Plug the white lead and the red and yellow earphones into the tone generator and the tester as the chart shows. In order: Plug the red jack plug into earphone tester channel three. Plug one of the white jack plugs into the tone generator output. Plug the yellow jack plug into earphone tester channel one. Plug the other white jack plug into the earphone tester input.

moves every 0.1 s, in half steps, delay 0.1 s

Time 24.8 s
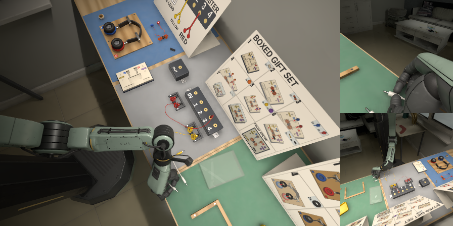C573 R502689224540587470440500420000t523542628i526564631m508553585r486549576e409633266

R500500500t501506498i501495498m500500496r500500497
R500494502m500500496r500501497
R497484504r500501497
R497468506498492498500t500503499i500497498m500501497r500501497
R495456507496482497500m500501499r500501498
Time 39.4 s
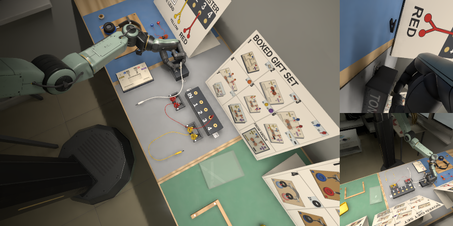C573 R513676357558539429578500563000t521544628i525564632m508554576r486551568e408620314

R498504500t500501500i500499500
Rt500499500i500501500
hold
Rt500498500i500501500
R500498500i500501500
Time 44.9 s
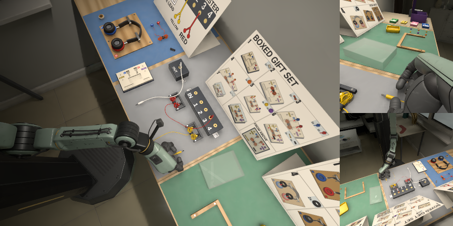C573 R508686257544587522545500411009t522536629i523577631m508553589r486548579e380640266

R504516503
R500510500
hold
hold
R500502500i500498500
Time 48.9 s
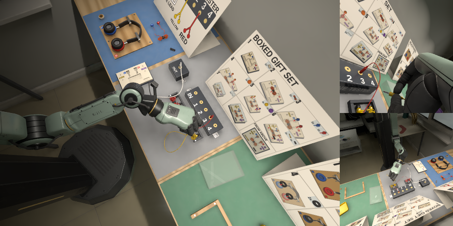C573 R521664282541585466586452484000t522543629i525563631m509553580r486550570e389639272

R519490541467482506500
R517492541467484506500
R517492541467484506500
R517496541467484508500
R518500543467484508500
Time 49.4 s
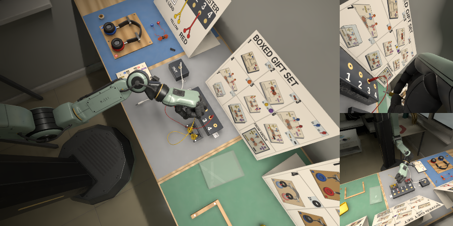C573 R526661292542573447590458513000t522543629i525563631m509553580r486550570e396637277

R518502543467484508500
R517506541466486510500
R517510539466486510500
R517514539468486512500
R515518538468486512500
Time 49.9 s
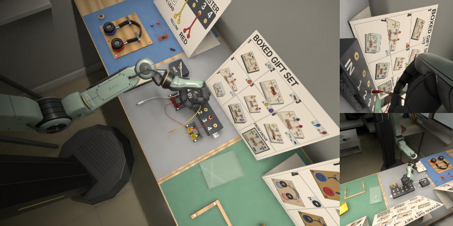C573 R532662303545557431589475537000t522543629i525563631m509553580r486550570e404633284

R515520538466486512500
R515520536468488512500t501504498i501496498m500500499
R512516530474490511500i501495497m500501498r500501499
R508512519483492508500t501505497m500501497r500501498
R505506511491496505500
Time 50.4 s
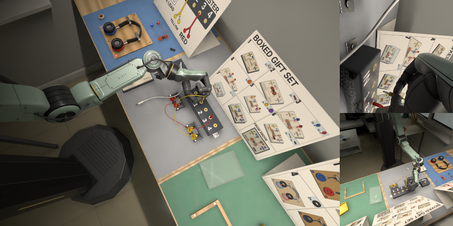C573 R536666312547540422586497551000t522543629i525563631m509553579r486551570e412628292

Rt500504498i501496498
R500498500m500500501r500499501
hold
Rm500499502
R500502500
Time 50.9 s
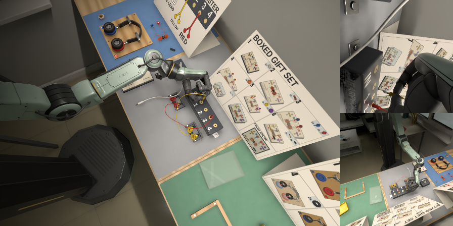C573 R536666313548539421586500552000t522543629i525563631m509554578r486551570e413627293

R502510502
R506518503
R504518503
R502514500
R500512500
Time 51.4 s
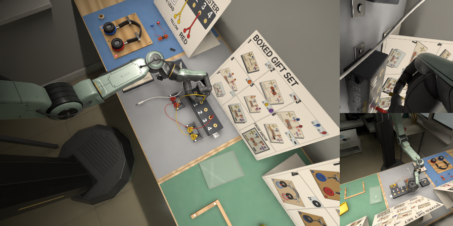C573 R537670313548539421586500552000t522543629i525563631m509553579r486550570e414626294

R500508500
R498508500
R498508500
R498508500
R498506500
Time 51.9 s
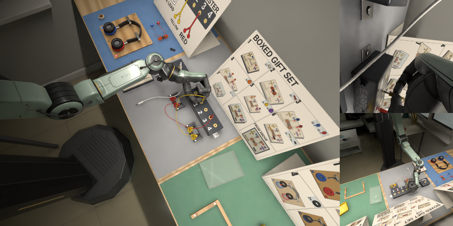C573 R537672313548539421586500552000t522543629i525563631m509553579r486550570e414626294

hold
R496504499r500500501
R498504500t501505498i501495497
Rm500501499r500501499
Rt501506498i501494497m500501498r500501498
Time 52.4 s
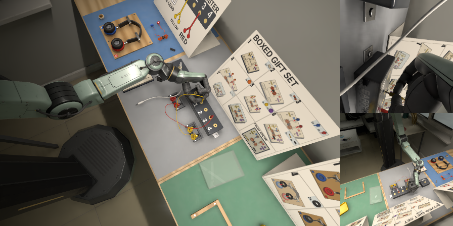C573 R536673313548539421586500552000t522543629i525563631m509553579r486550570e414626295

Rt501507497i501493496
Rt501509496i501491495
R498504500t503515492i503485490
R496504497t504520488i505481486
R496508497t504521488i505480486
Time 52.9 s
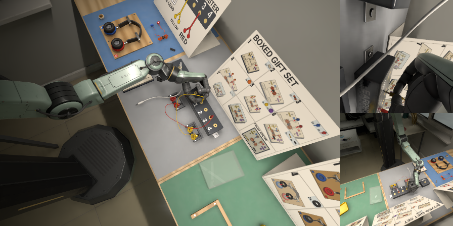C573 R536673313548539421586500552000t521544629i525563631m509554577r486551569e414626295

R498512498m500500499r500500499
R498514500
R498514500
R498516500
R498518500
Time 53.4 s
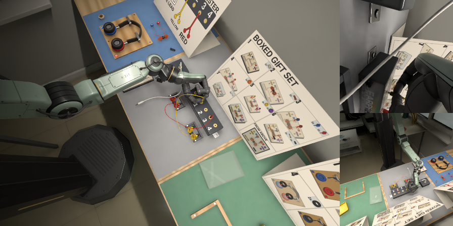C573 R536674313548539421586499552000t521545629i525564632m509554576r486551568e415626295

R498520500
R498518498
hold
hold
R498508500t504518490i504482487m500500501r500500501
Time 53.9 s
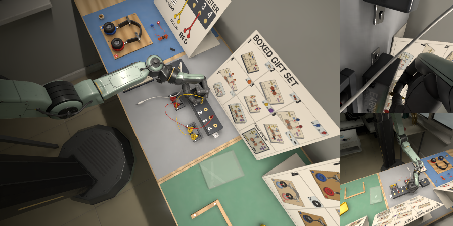C573 R536676313548539421586499552000t521545629i525564632m509554576r486551568e415626295

R498504500t503508495i502494493m499499505r500498505
Rt502496500i500507498m499500507r500500508
R498502500t501491502i498512499m500498510r500498510
Rt501489502i498513500m500499509r500498508
Rt500493501i498508501
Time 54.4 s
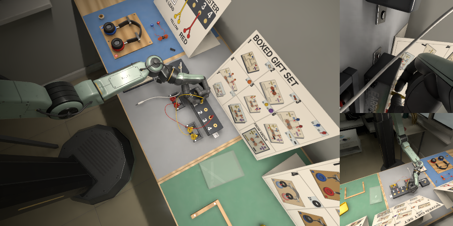C573 R536676313548539421586500552003t522540629i524572630m508552585r486550577e415626295

R497496506t500498499i500502500
R492494513t500501499
R484488526503502506500
R477480533508502517500
R477470533511504526500
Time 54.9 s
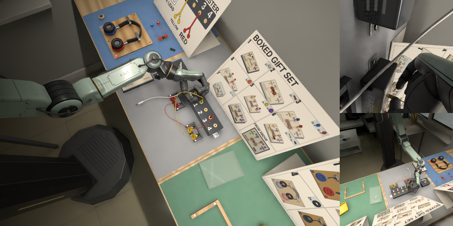C573 R533674317546542422586502551009t522536629i524577630m508552589r486548580e414626296

R476466527512506532500
R475460523516502534500
R476458517517498537500
R474458513518494535500
R472456510518488533500
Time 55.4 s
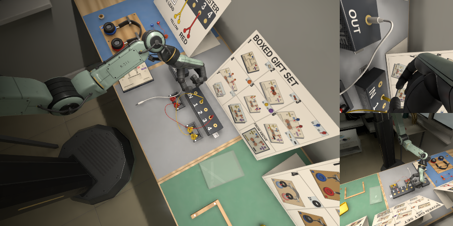C573 R526666324531562428583519552009t522536629i524577630m508552589r486548580e416625297

R467460508516484532500
R463466505516480530500
R458476500514478528500
R452484498512476528500
R450492497510474528500
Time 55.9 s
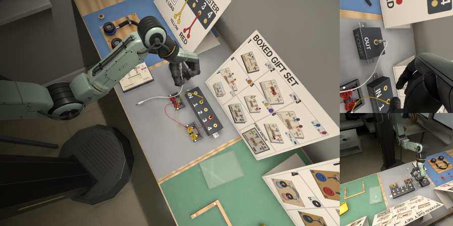C573 R515657327522581445563532571009t522536629i524577630m508552589r486548580e417625294

R450498495509474525500
R448504493509472525500
R449508491509472525500
R451512489509472525500
R455516488506474527500
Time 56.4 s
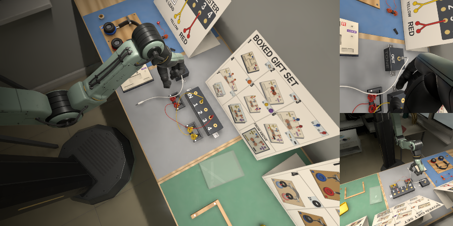C573 R500657327516589458533535588009t522536629i524577630m508552589r486548580e415628288

R460526484506476529500
R466534483506476531500
R470540482508478533500
R472542482508480533500
R472540482510480532500
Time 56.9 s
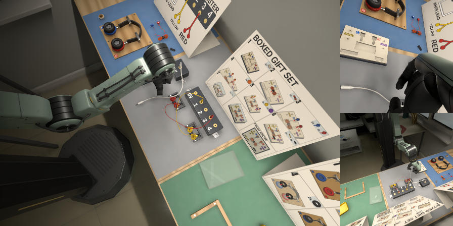C573 R490664324502594466504534594009t522536629i524577630m508552589r486548580e417628284

R470538486512480530500
R465536487514480530500
R463534489516480528500
R463532489521480527500
R465532489521482527500
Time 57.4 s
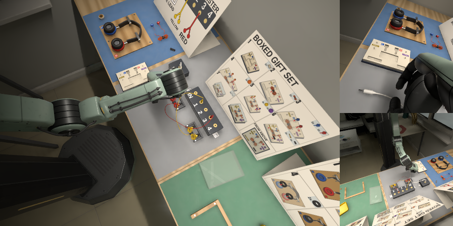C573 R479676320479595478474517595009t522536629i524577630m508552589r486548580e421626281

R473524492517486521500
R480516495514490514500
hold
R498502500502500502500
hold
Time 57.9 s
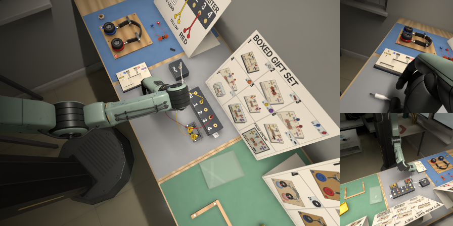C573 R473680319468594487464500593009t522536629i524577630m508552589r486548580e424625279

hold
R492506497
R483512494
R479516491
R481516491
R483516494
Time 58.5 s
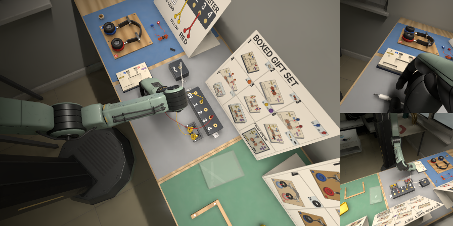C573 R470683318468594487464500593009t522536629i524577630m508552589r486548580e421627278

R485518494
R489520494
R490522497
R496518499500502500500
R500512500
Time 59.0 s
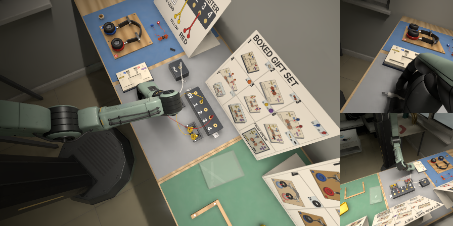C573 R466688317468594487464500593009t522536629i524577630m508552589r486548580e417629277

hold
hold
Ri500498500
Rt499503500i500495500
hold
Rt500503500i501495500
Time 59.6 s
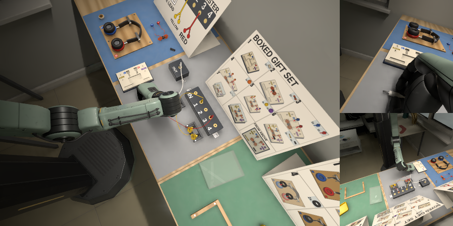C573 R466689317468594488465500594007t523537628i524575630m508552589r486548580e417629277

Rt500503500i501495500
Ri501495500
Rt500503500i500495500
Rt500503500i500495500
Rt499504500i500495500
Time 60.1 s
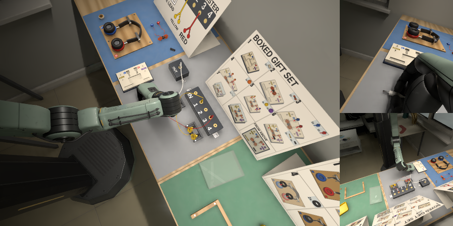C573 R466689317468594488465500594000t523541628i525567631m508552589r486548580e417629277

Rt500504500i500499500
Rt500501500i500499499
Rt500503498i501496497m500500498r500501497
Rt500505497i501494496m500500496r500500496
hold
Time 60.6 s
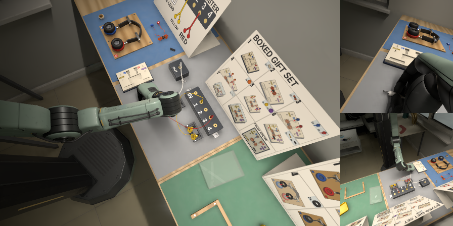C573 R466689317468594488465500594000t523543628i525565631m508552589r486548579e417629277

Ri501495498m500500496r500500496
Rt500503499i500497499m500500496
Rt500502499m500500496r500500497
Rm500500496r500501497
Rm500501497
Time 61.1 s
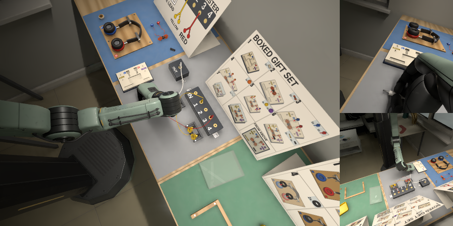C573 R466689317468594488465500594000t523543628i525564630m508552582r486549574e417629277

R500500500
R502494500
R504484501498500498500
R508468501498502488500
R508458503497504477500
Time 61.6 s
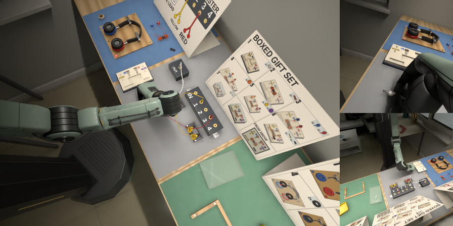C573 R467688317468594487465501594000t522542628i525564631m508553579r486550571e417629277

R510454503494508473500t500503499r500501499
R512454504488512472500t501504499m500500499
R517458506486516472500i501496498m500500498r500501498
R523462509486518472500t501505498i501495498r500501498
R529466510485520474500t500506497i501494497m500501498r500501498
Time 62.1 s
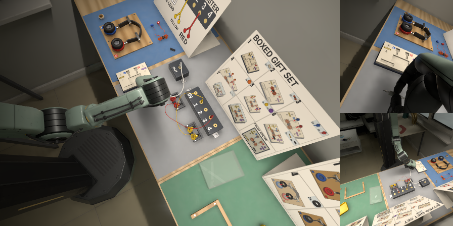C573 R471676318491598481476517596000t523543628i525564631m508553579r486551570e408633277

R535470511487522474500m500501498r500501498
R537474513487522476500t500505498i501495497
R538478515487524476500i501496498
R542480516487526476500i501495497
R542484516489526476500i501496498
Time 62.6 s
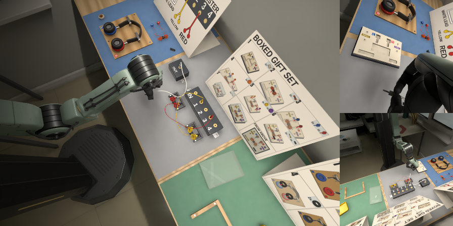C573 R482668320508594468503532595000t523543628i525564631m508554576r486552567e406633280

R542484516489526476500i501495497
R542484516489528476500t501506497
R542486516491528475500i501494496
R542488516492526473500t501507497i501493497
R545488514492526473500
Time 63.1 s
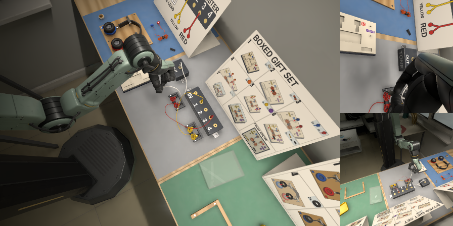C573 R494663324518587454535538586000t523543628i525564631m508554576r486552567e407632285

R545488514492524473500
R545492514492524473500
R545494512492524471500
R547498508490522470500
R546502506490522470500
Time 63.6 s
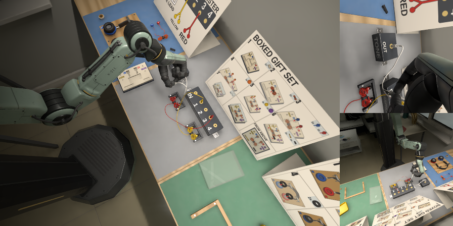C573 R506660326525578443561533572000t523543628i525563631m508554576r486552567e409630291

R546508502488520468500
R546514500486518468500
R543520496486514468500
R541522493484510466500
R540524491482504465500
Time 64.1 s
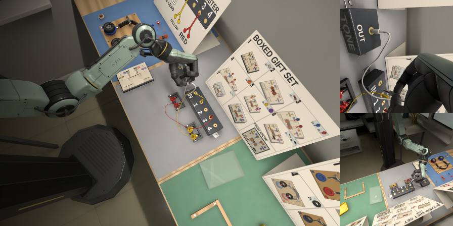C573 R520661326533561428583518553000t523543628i525563631m508554576r486552567e411627297

R539524493484500466500
R529522494488496472500
R519516494491494479500
R509510495
R502504498t500506498i501495497
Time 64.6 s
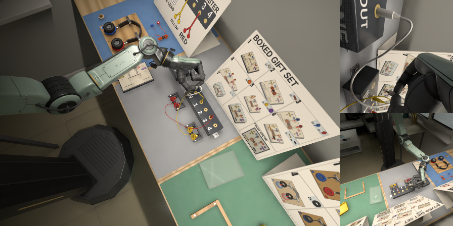C573 R530665324546540421586501551000t523543628i525563631m508554576r486552567e412626299

R500502500500498500500t500504499i501497498
Rt500503499m500500501r500499501
Rm500499502r500499502
Rm500499503
R502506498r500499502
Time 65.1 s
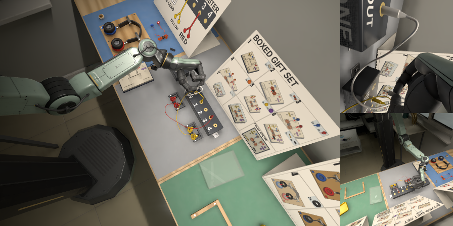C573 R530666324548539421585500552000t523543629i525564631m508554577r486551568e412626298

R508514497
R508516497
R504514499
R500512500
R500510500
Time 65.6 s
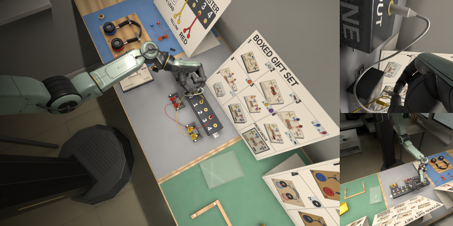C573 R532669323548539421586500552000t523543629i525564631m508553579r486550570e413625299

R500508500
R500508500
R498508500
R496506499
R496504501
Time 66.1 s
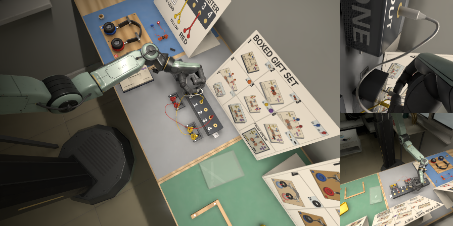C573 R532672323548539421585500552000t523543629i525564631m508553579r486550570e413625299

R494504503
R496504501
Rt501504498m500500501
Rt500505498i500495497m500500499r500501500
Ri500494497r500501499
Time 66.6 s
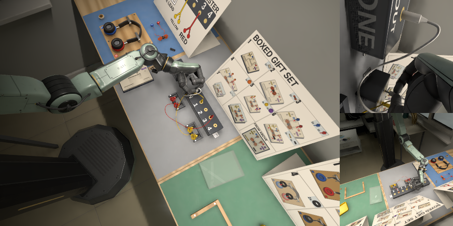C573 R531672324548539421585500552000t522543629i525564631m508553579r486550570e413625299

Ri501494497m500501497r500501498
R498502500t501508496i502491495m500500499
Rt502513494i503487493
R498506500t502516492i503485490
R498510500t503518490i504483488m500501499
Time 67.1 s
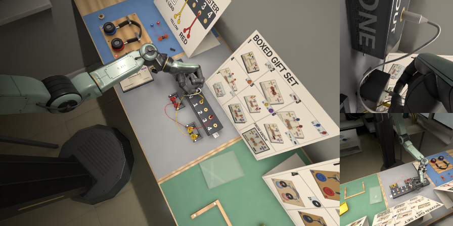C573 R530672324548539421585500552000t522543629i525564631m508553577r486551568e413625299

R498512500t503520489i504480487
R498516500t503520488i504480486r500501499
R498516500m500500499
R498518500t504521488i505479485
R498518500
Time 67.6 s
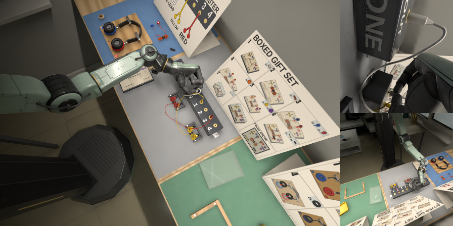C573 R530674324548539421585499552000t521544629i525564632m508554576r486552568e413625300

R498520500
hold
hold
R498508500t505520489i505480486
R498504500t503510494i502490492m500500502r500498503
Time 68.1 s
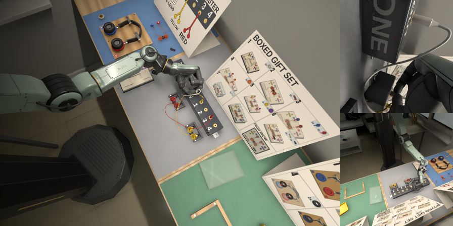C573 R530675324548539421585499552000t520544629i525564632m508554576r486552567e414624300

Rt502494500i499510498m500498509r500499506
Rt502482500i498518499m500499509r500496509
R500502500t501480501i497523499m500499506r500499507
R500498502t500486500m500500503r500499506
R497494506i499507500m500500505r500500504
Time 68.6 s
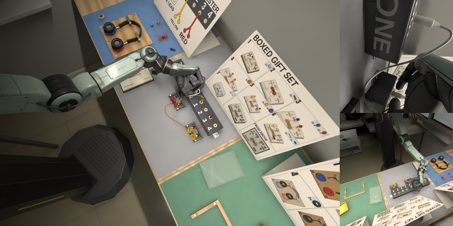C573 R530676324548539421585500552017t522531629i523580631m508553584r486549576e414625300

R490490511t500499500
R482480516
R471472518
R458458509
R448448497
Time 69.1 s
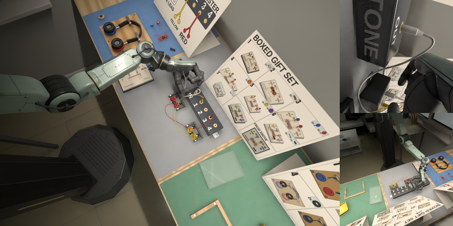C573 R526672327548539422585500552026t522525629i522587631m508553589r486549580e410626300

R443444490
R443442488
R449448489
R457458490
R471470492
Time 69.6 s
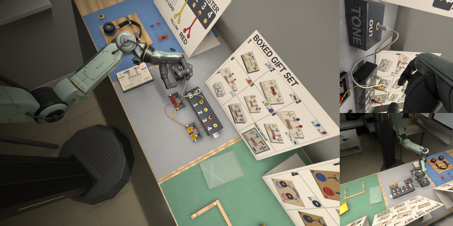C573 R511657325548540422585500553026t522525629i522587631m508553589r486549580e398633292

R483480494
R492490497
R496498499498502500500
hold
hold
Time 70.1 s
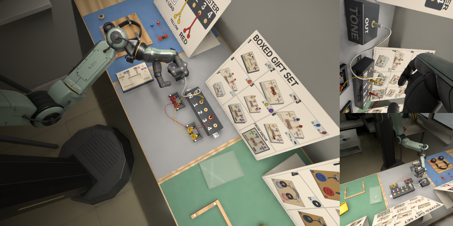C573 R506652324548539421585500552026t522525629i522587631m508553589r486549580e395635290

hold
hold
hold
hold
hold
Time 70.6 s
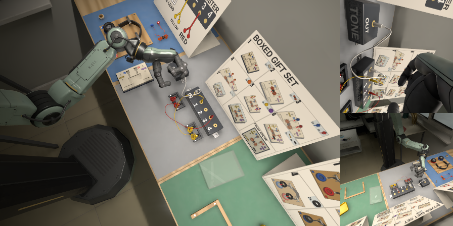C573 R506652324548539421586500552026t522525629i522587631m508553589r486549580e395635291

hold
hold
hold
hold
hold
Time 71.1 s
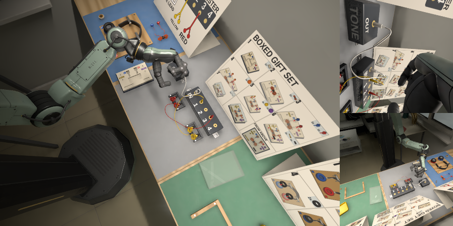C573 R506652324548539421586500552026t522525629i522587631m508553589r486549580e395635291

done
